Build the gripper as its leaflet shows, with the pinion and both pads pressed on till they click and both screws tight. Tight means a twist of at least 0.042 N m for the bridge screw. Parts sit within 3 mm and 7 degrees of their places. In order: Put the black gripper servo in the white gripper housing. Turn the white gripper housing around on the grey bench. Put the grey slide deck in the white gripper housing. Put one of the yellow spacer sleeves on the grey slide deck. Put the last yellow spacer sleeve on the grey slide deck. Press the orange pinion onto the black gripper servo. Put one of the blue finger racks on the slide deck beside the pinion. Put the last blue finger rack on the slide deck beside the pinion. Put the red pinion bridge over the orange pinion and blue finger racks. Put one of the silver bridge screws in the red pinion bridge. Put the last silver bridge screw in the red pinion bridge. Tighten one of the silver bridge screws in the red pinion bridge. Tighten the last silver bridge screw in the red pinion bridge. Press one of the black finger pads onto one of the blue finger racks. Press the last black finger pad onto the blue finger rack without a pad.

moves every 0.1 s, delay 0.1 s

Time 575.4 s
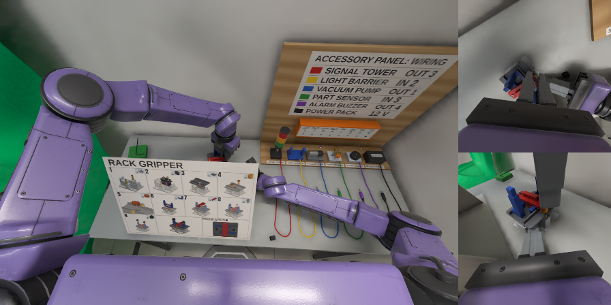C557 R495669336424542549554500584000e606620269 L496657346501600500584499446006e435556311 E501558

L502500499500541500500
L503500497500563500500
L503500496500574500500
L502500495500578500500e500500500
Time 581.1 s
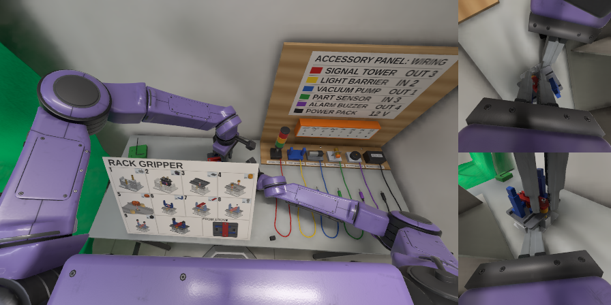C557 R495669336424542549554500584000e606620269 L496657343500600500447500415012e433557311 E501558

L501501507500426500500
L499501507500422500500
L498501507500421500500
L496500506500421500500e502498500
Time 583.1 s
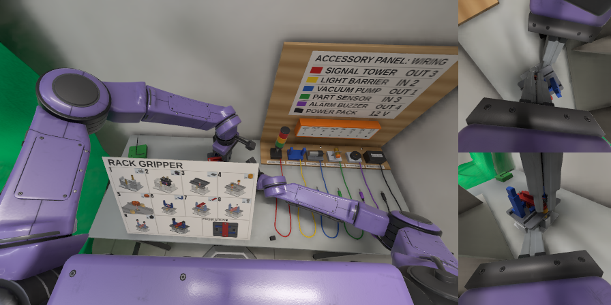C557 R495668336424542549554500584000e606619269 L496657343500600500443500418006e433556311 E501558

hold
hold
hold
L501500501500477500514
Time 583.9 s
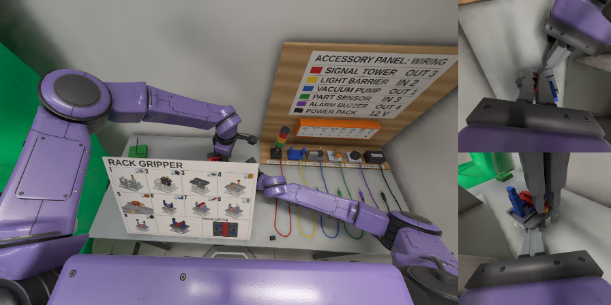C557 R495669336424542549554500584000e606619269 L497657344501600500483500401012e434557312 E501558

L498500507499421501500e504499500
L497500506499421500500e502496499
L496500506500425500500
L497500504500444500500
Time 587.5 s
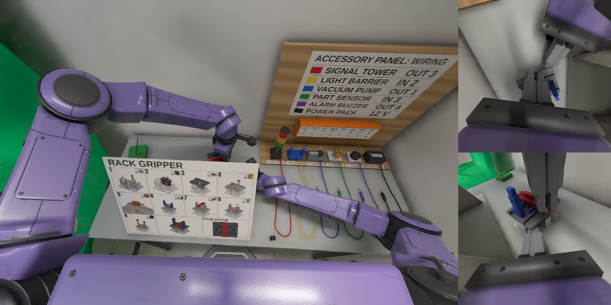C557 R495669336424542549554500584000e606619269 L497657343500600500452500412006e433556311 E501558

L501501504499459500500
L501501506499437500500
L501500507500426500500e505499500
L500500507500422501500
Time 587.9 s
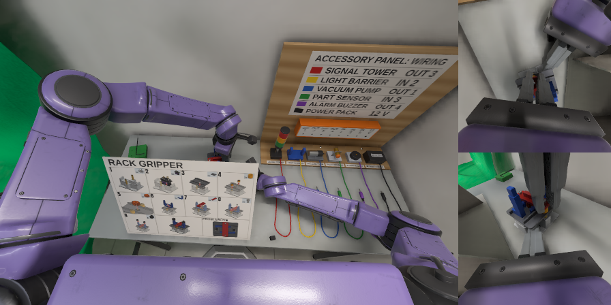C557 R495669336424542549554500584000e606620269 L497657344501600499483500401012e434557312 E501558

L498500507500421501500
L497500506500421501500
L496500505500424500500
L497500504500444500500
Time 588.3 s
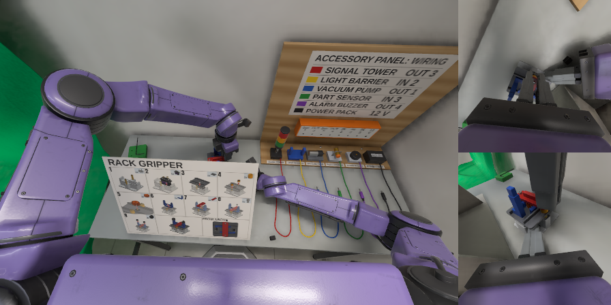C557 R495668336424542549554500584000e606619269 L496657346500600500561500421012e435556311 E501558

L498501502500470500488
L500501500500508500500
L502501498500541500500e502499500
L503501496500563500500
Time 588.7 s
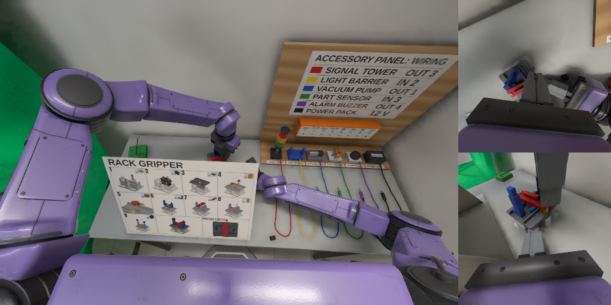C557 R495668336424542549554500584000e606619269 L496657346500600500581500441006e434557311 E501558

L503501495500574500500
L502501494500578499500
L501501494500579499500
L500501494499579499500
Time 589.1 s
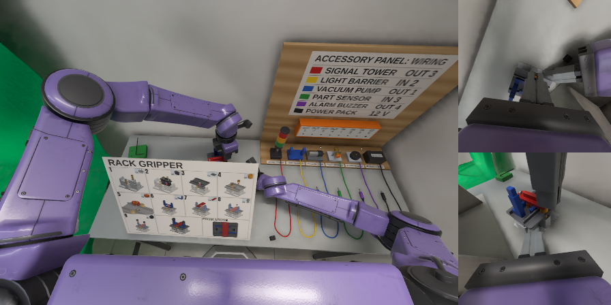C557 R495669336424542549554500584000e606620269 L497657345500600500518500402006e434557311 E501558

L499501494499575500500
L499501495499556500500
L499501497
L499500498500515500500
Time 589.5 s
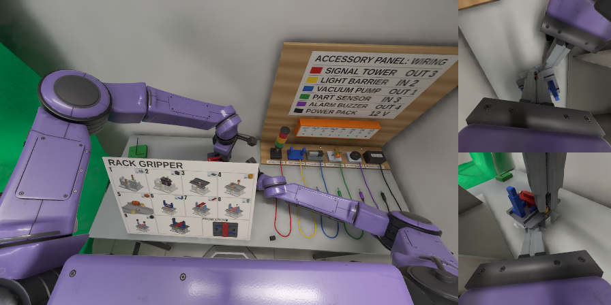C557 R495669336424542549554500584000e606620269 L497657343500600500452500412006e433557311 E501558

L500500499
hold
hold
L501501502499476500515e504499500
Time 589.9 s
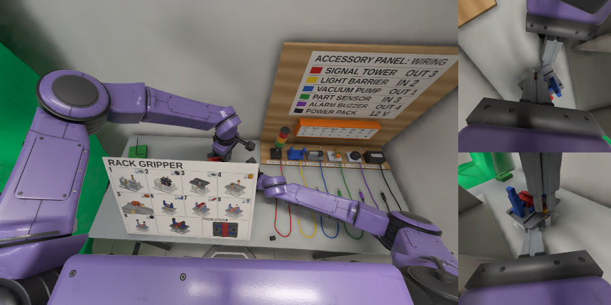C557 R495669336424542549554500584000e606619269 L496657343500600500441500419006e433557311 E501558

L502501503499453500506
L502500506499433500500
L501500507500425500500
L499500507500422500500
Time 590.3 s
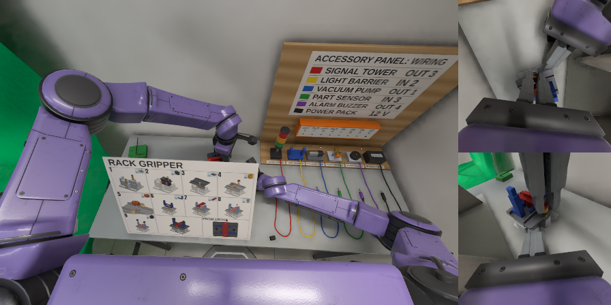C557 R495669336424542549554500584000e606620269 L497657343500600500473500404012e434557312 E501558

L498500507500421500500e503498500
L497500506500420500500
L496500506500424501500
L497500504500444501500
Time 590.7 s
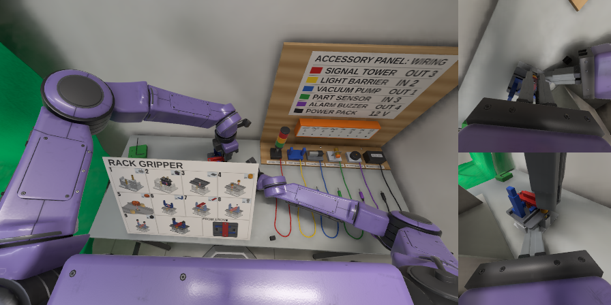C557 R495669336424542549554500584000e606620269 L496657346501600500561499421012e435557311 E501558

L498500502500470500489
L500500500500508500500
L502501498500541500500
L503501496500563500500
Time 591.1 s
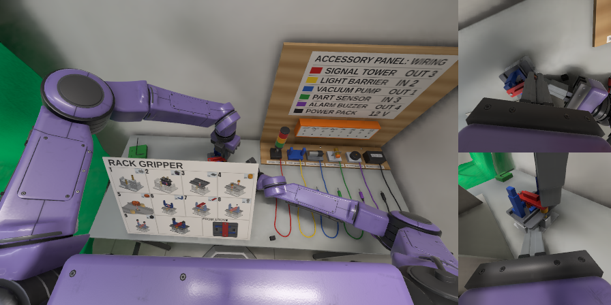C557 R495669336424542549554500584000e606620269 L496657346500600500581500441006e434557311 E501558

L503501495500574500500
L502501494500578499500
L501501494499579499500e498498499
L499500494499579499500e498497499
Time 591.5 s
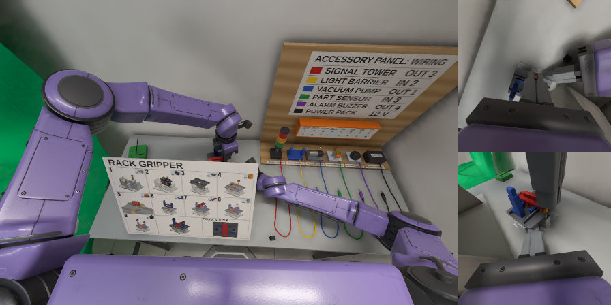C557 R495669336424542549554500584000e606620269 L497657345500600500528500404006e434557312 E501558

L498501494500575500500e498497499
L498500496500556500500e497500500
L499500498500530500514
L500500501499492500506
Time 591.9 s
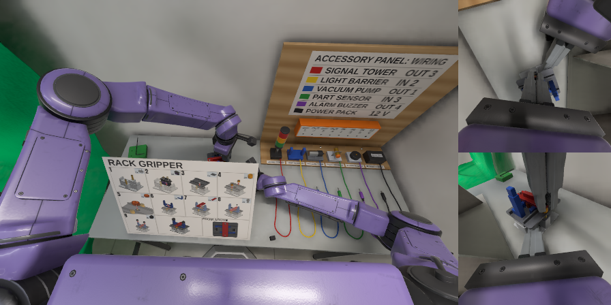C557 R495669336424542549554500584000e606619269 L496657343501600500448500415011e433556311 E501558

L501500503499459500500
L502501505499437501500
L501501506500426501500
L500500507500422501500e505499500
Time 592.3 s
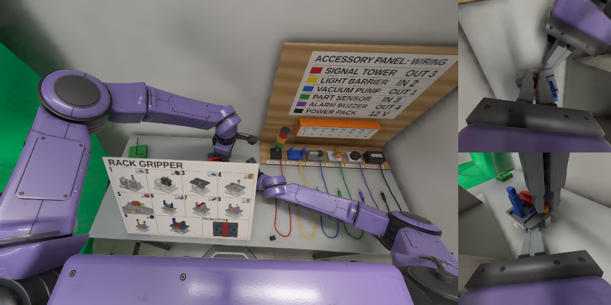C557 R495669336424542549554500584000e606620269 L497657344500600499483499401012e434557312 E501558

L498500507500421500500e503496499
L497500507500421500500e502497499
L496500506500425500500
L497500504500444500500
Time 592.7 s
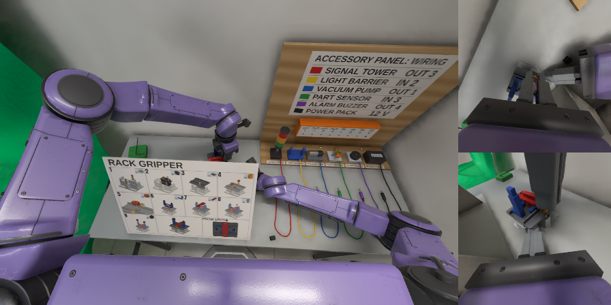C557 R495668336424542549554500584000e606620269 L496657346501600499561499421012e435556311 E501558

L498500502500470500488
L500500500500508500500
L502501498500541500500
L503501496500563500500
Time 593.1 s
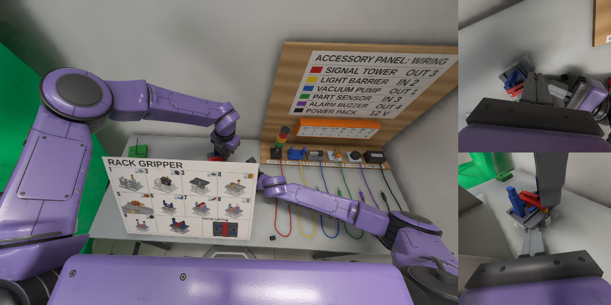C557 R495668336424542549554500584000e606619269 L496656346501600500584499445006e434556311 E501558

L503501495500574500500
L502501494500577500500
L501500494500579499500e499499500
L500500494500579499500
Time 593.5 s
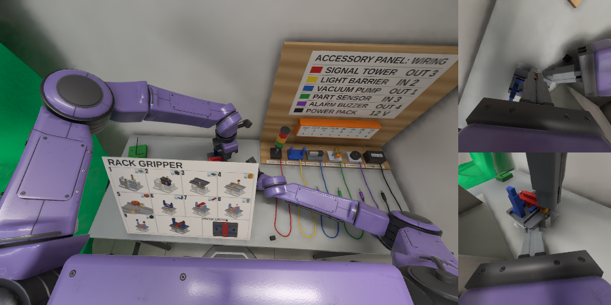C557 R495668336424542549554500584000e606619269 L497657345500600500528500404006e434557311 E501558

L499500494500576499500
L499500496500556500500
L499500498500530500514
L500500500499491500506
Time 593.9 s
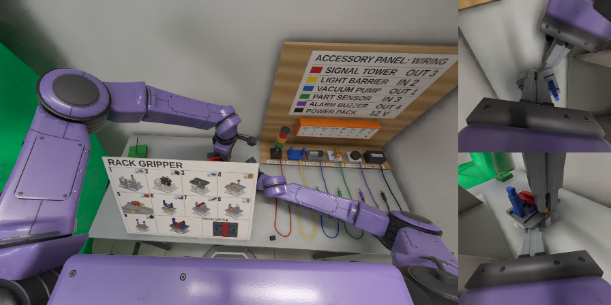C557 R495668336424542549554500584000e606619269 L497657343501600500448500415011e433556311 E501558

L501501503499459500500
L501501505499437500500
L501501507500426501500
L500500507500422501500e505498500
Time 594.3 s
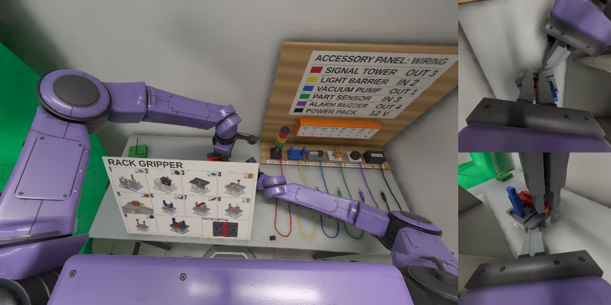C557 R495668336424542549554500584000e606619269 L497657344501600499483500401012e433557312 E501558

L498500507500421501500e505497500
L497500506500421500500e503495499
L496500506500425500500
L497500504500444500500
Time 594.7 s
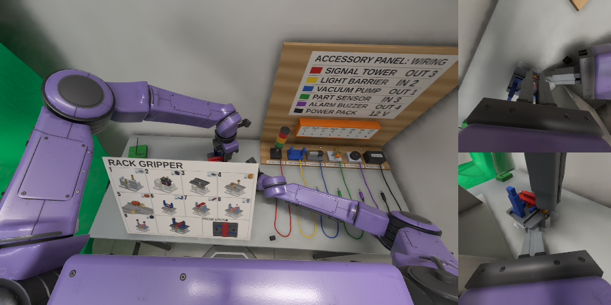C557 R495669336424542549554500584000e606620269 L496657346500600500561500421012e435556311 E501558

L498500503500470500489
L500500500500508500500
L502501498500541500500
L503501497500563500500
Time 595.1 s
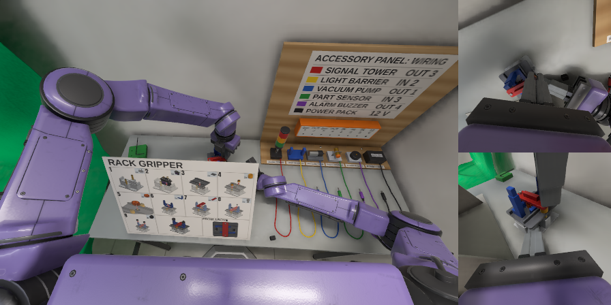C557 R495668336424542549554500584000e606619269 L496657346500600500581499441006e435556311 E501558

L503501495500574500500
L502501495500578499500
L501500494500579499500
L500500494500579499500
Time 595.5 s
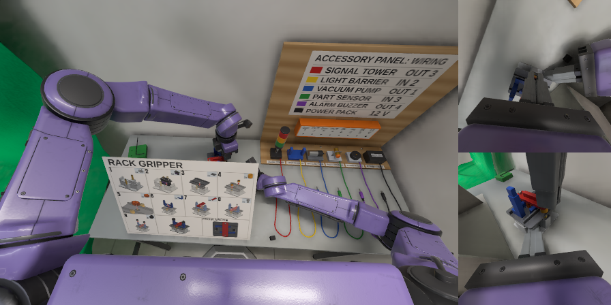C557 R495668336424542549554500584000e606619269 L497657345500600500528500404006e434557311 E501558

L499500494500575500500e498499500
L499500496500556500500e500498500
hold
L500500499499515500500
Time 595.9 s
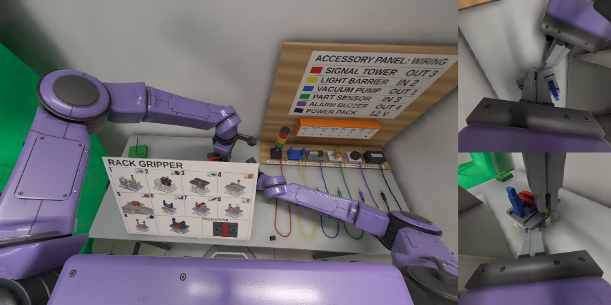C557 R495669336424542549554500584000e606619269 L497657343500600500452500412006e433557311 E501558

hold
hold
hold
hold
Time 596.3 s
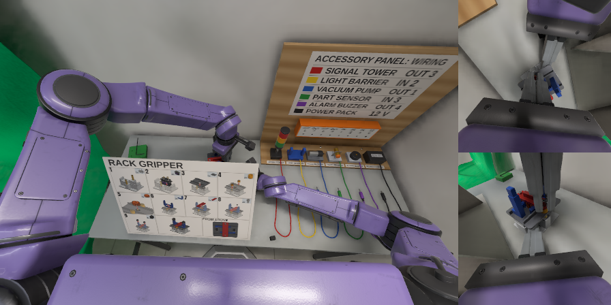C557 R495669336424542549554500584000e606620269 L497657343500600500441500419006e433557311 E501558

L501500501500477500515
L501500503500453500506
L501500505500433500500
L501501507500425500500
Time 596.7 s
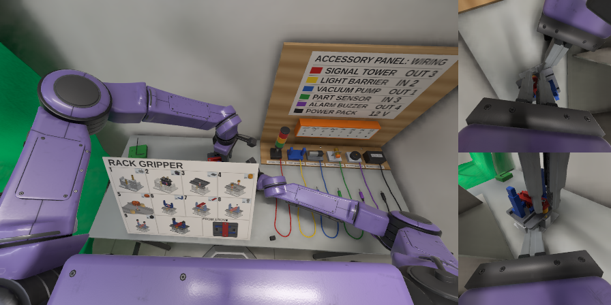C557 R495669336424542549554500584000e606620269 L497657343501600500464500407012e433557311 E501558

L500501507500422500500e505499500
L498501507500421500500
L497500506499421501500
L495500506499425501500
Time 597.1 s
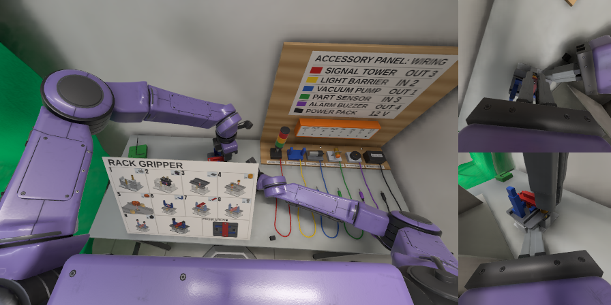C557 R495669336424542549554500584000e606619269 L497657345501600500543500410012e434557311 E501558

L496500504500444500500
L498500502500470500488
L501500500500508500500
L503500498500541500500
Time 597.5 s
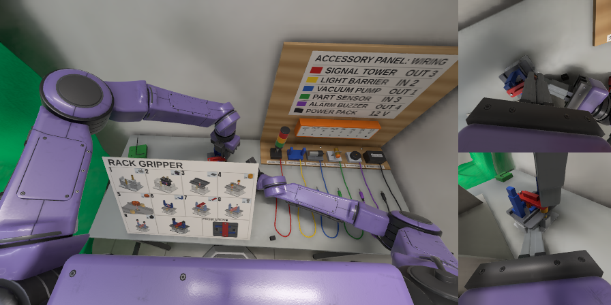C557 R495669336424542549554500584000e606619269 L496657346501600500585499447006e434556311 E501558

L503500497500563500500
L503500495500574500500e502499500
L502500494500577499500
L501500494500579499500
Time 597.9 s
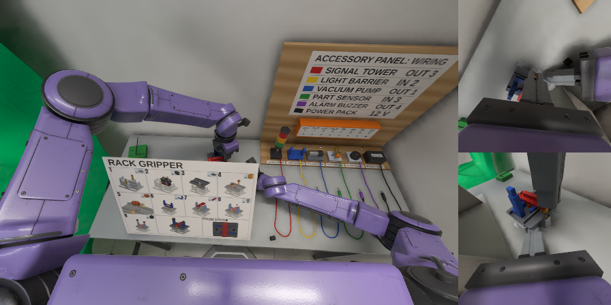C557 R495669336424542549554500584000e606619269 L497657345500600500538500408005e434557311 E501558

L500500494500579499500
L499500494500576500500
L499500495500556500500
L499500497
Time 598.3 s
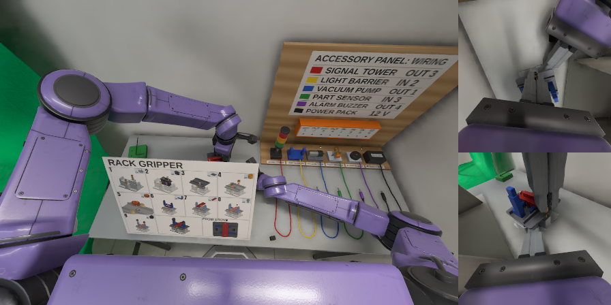C557 R495669336424542549554500584000e606619269 L497657343500600500452501412005e433557311 E501558

L500500499499515500500
L500500499499505500500
hold
hold
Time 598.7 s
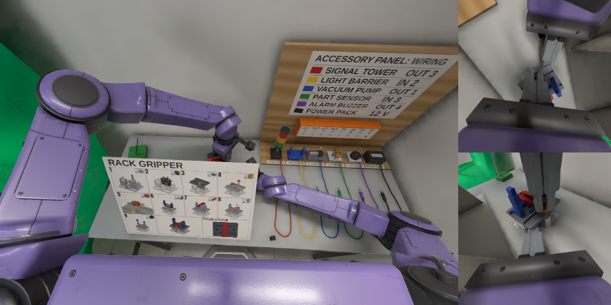C557 R495669336424542549554500584000e606619269 L496657343500600500441500419005e433557311 E501558

L501500501499477500514
L502500503499453500506
L502500506500433500500e505499500
L501501507500425500500e506498500
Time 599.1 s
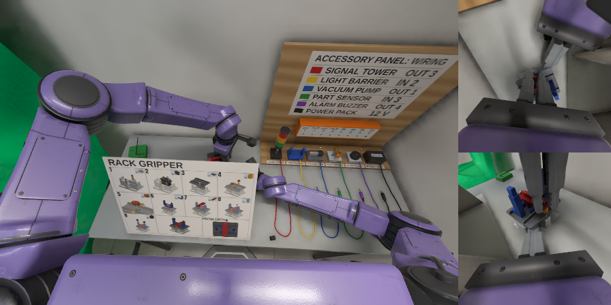C557 R495669336424542549554500584000e606619269 L497657343500600499464500407011e433557312 E501558

L499501508500422500500
L498500507500421500500
L496500506500421501500
L496500505500424501500
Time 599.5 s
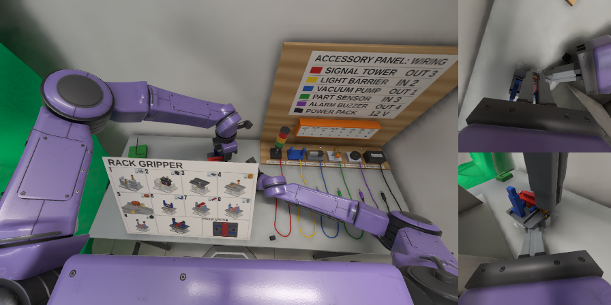C557 R495669336424542549554500584000e606619269 L496657345501600500553500415011e434557311 E501558

L497500504500444500500
L498500502500470500489
L500500500500508500500
L502501498500541500500
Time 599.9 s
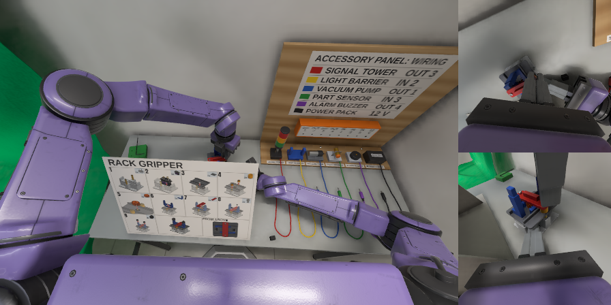C557 R495669336424542549554500584000e606619269 L496657346500600500585500447006e434557311 E501558

L503501496500563500500
L503501495500574500500e501500500
L502501494500578500500e500500500
L501500494500579500500e499499500
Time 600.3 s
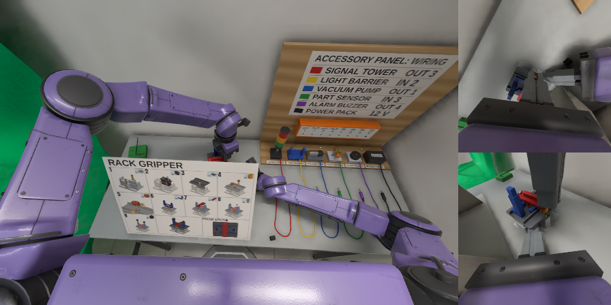C557 R495669336424542549554500584000e606619269 L497657345500600500538500408006e434557312 E501558

L500500494499579500500e497498499
L499500494499575500500
L499500496499556500500
L499500497499534500500
